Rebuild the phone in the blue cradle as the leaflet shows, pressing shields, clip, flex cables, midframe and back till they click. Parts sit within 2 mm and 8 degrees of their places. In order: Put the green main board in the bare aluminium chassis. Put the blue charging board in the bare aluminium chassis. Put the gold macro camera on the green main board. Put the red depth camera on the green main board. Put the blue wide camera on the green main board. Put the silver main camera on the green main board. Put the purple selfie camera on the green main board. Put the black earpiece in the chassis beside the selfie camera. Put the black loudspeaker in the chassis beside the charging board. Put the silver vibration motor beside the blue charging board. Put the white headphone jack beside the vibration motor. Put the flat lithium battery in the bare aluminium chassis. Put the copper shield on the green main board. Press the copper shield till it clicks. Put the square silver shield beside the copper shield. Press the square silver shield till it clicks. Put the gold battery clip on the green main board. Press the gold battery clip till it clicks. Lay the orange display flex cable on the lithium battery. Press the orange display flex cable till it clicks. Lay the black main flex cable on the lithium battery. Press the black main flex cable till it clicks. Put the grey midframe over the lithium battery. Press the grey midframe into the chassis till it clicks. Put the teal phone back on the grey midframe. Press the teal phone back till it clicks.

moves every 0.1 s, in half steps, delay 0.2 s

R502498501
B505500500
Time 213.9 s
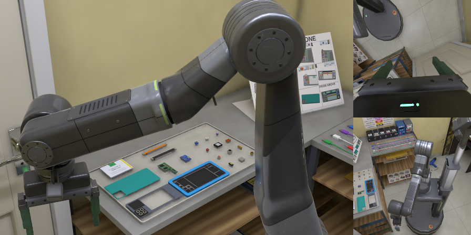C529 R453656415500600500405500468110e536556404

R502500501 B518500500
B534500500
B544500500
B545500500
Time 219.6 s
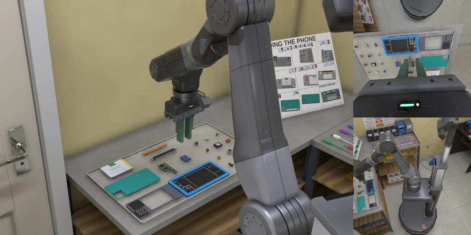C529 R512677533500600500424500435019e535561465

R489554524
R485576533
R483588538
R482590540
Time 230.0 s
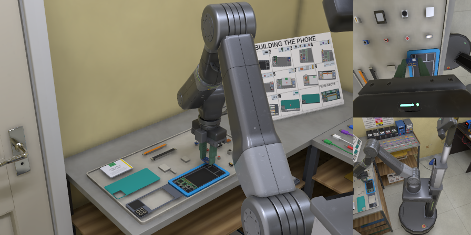C529 R536713555500600500565500424030e537581498

hold
hold
R499498497
hold
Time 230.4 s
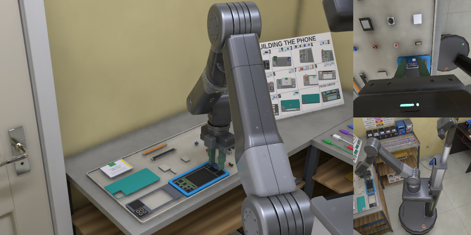C529 R539715554500600500565500424030e538581499

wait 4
R492500493
R486500486
R487500489
R495504496
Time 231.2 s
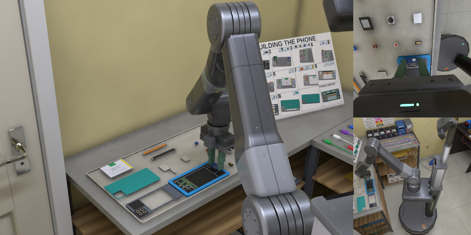C529 R538715553500600500565500424030e536581498

R501506498
R503506499500500500505
R501504498
hold
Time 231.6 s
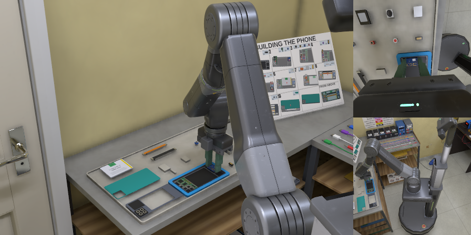C529 R537716552500600500565500424030e536582499

hold
hold
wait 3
R501494498
R503488499
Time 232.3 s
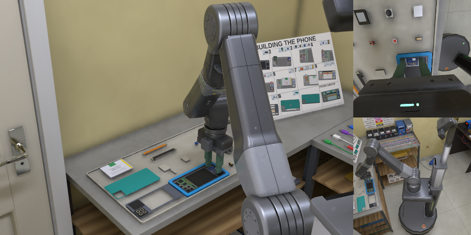C529 R536716552500600500565500424035e536582499

R513482505
R527478515500500500484
R551480530
R573486545
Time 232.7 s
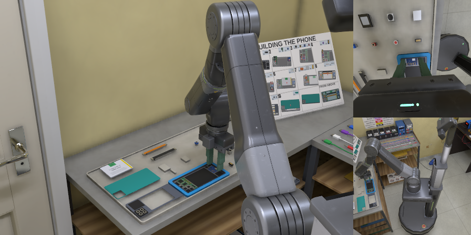C529 R538714553500600500565500424035e537581498

R585492552
R589496554
R587500553
R580502548
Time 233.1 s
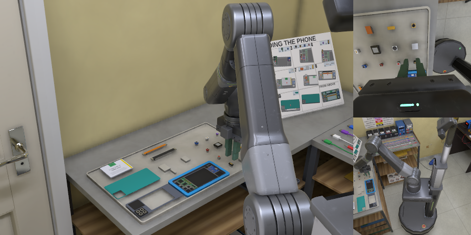C529 R557711565500600500565500424019e548584503

R559504536
R535504520
R516502508
hold
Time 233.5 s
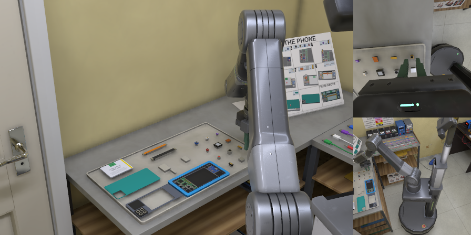C529 R570712573500600500565500424019e556589509

hold
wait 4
R496498499
hold
R499498497
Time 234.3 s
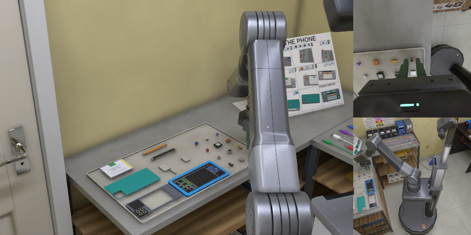C529 R571712574500600500565500424019e556589509

hold
hold
R499506497500500500497
R499512497
R499512497
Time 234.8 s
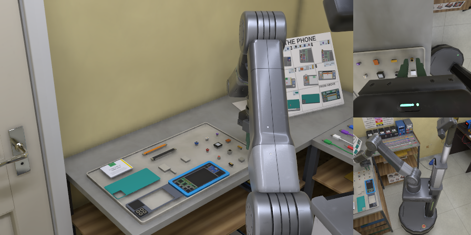C529 R570713574500600500565500424019e556589509

R499506497
R499502497
hold
R499498497500500500492
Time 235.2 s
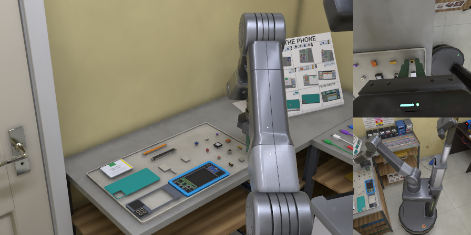C529 R570715574500600500565500424016e556590510

hold
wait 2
R501492498
R497486497
R489482489
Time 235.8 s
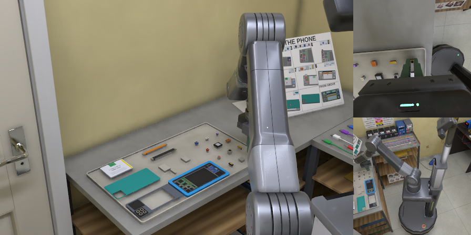C529 R570715574500600500565500424008e556590510

R476482480
R453484460
R434486444
R424490436
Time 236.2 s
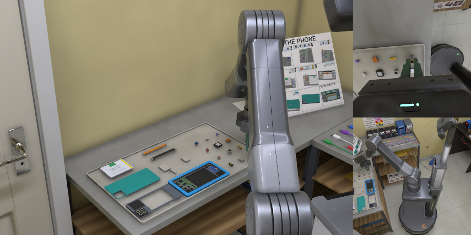C529 R567712571500600500565500424008e553586506

R421496433
R421498433
R421498433
R421498433
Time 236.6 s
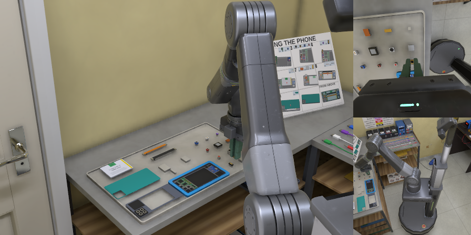C529 R550710557500600500565500424008e543579497

R421498433
R421500433
R420502435
R422504436
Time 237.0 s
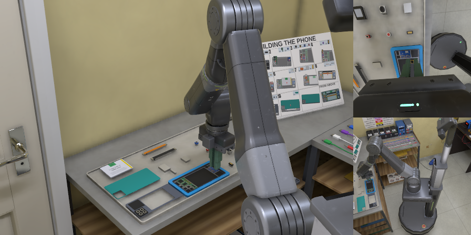C529 R533710542501600500565500424008e533575489

R429508440
R448514456
R470516471
R488510487
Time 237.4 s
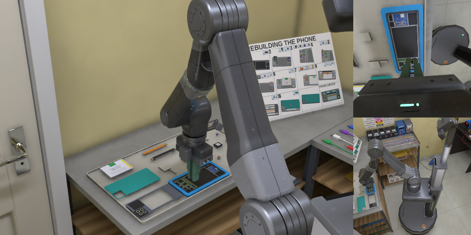C529 R518711530501600500565500424008e526573483

hold
hold
hold
hold
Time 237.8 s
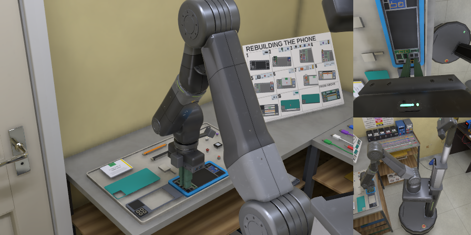C529 R514714527500600500565500424008e523574483

hold
hold
R501500498
hold
hold
hold
hold
hold
R503498499
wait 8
R501502496
R501506496
R501506498
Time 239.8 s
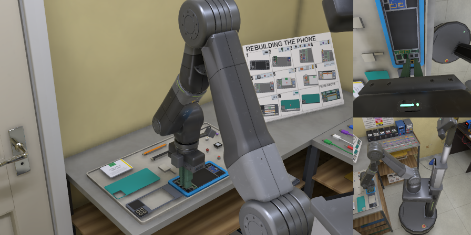C529 R514714527500600500565500424008e523574483

R501504498502500501506
R501502498
R501500498
hold
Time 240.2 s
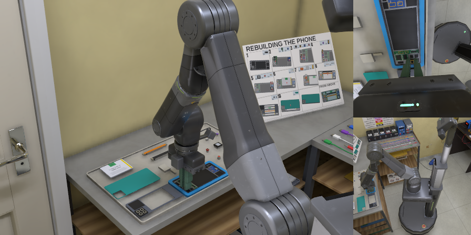C529 R514715527500600500565500424008e522575484

hold
hold
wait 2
R501494498
R502488501
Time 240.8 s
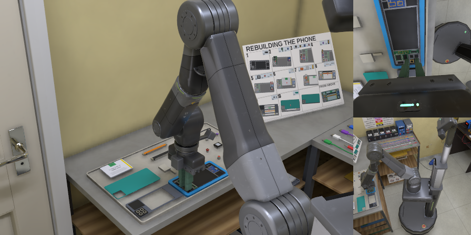C529 R514715527500600500565500424014e522575484

R505484508
R510484523500500500505
R520486548
R529488569
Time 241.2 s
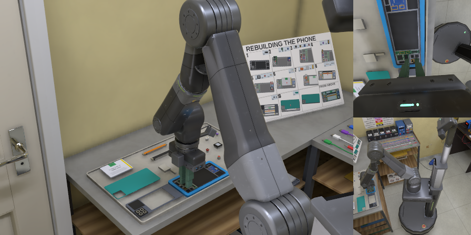C529 R515713529500600500565500424014e524574483

R536494580
R536496585
R533498586
R534498584
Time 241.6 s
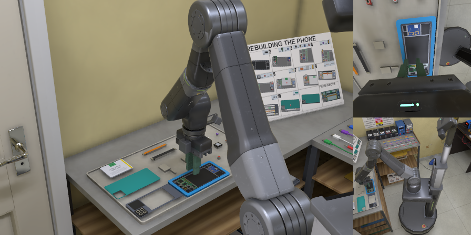C529 R521711544500600500565500424019e527577489

R534498584
R534500584
R533502581500500500500
R531502574
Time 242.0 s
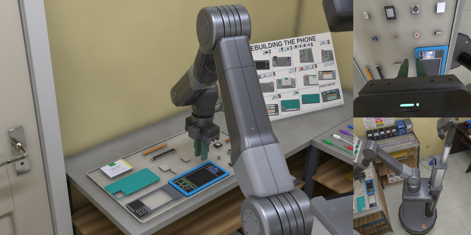C529 R529711565500600500565500424019e533585502

R521502555
R513504533
R506502513
hold
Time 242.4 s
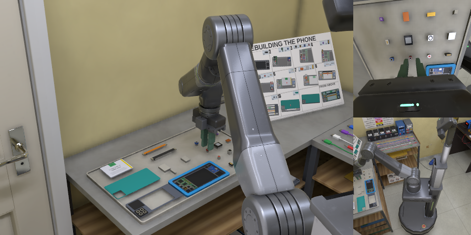C529 R534712578500600499565500424019e536592509

R501498498
hold
hold
R499506497500500500497
R497512497
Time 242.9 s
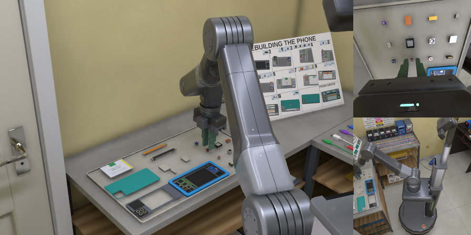C529 R534712579500600500565500424019e536592509

R497512497
R499508497
hold
hold
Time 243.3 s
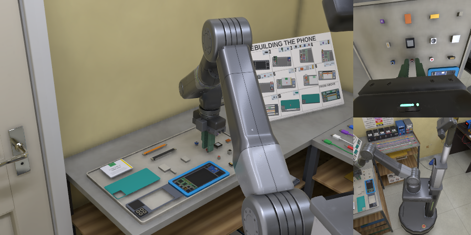C529 R533715579500600500565500424016e535594510

R501498498500500500491
hold
hold
hold
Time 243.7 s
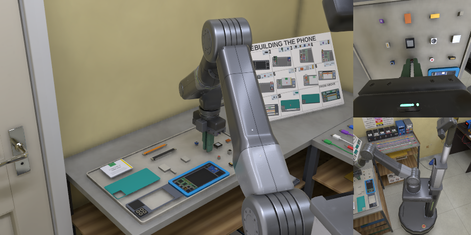C529 R533715579500600500565500424007e535594510

R501494498
R500486496
R495482485
R491480469
R480482441
R470488416
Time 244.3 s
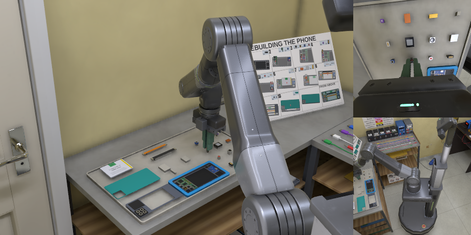C529 R533713577500600500565500424007e535590507

R465492403
R466496399
R466498399
R466500399
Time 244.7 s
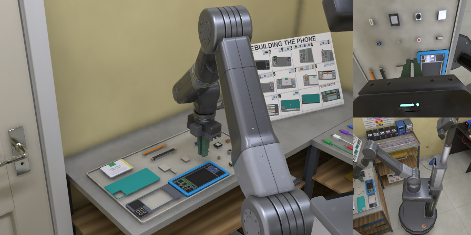C529 R527710559500600500565500424007e531581496

R468504400
R470508407
R477514431
R488518459
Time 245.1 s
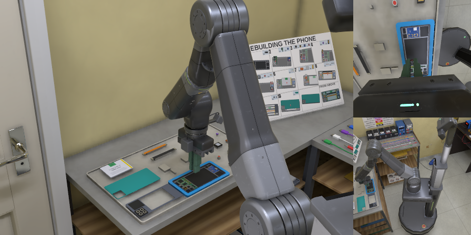C529 R519711537500600500565500424007e526574485

R496512481
hold
R501498498
hold
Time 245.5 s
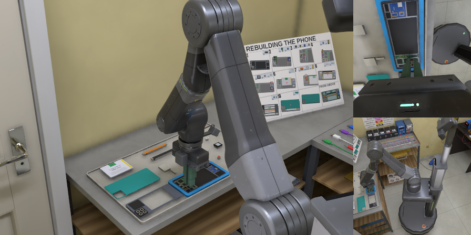C529 R517714529500600500565500424007e524575484

hold
R499502497
R499506497
R499508497502502501500
R501504498502502501506
R501500498
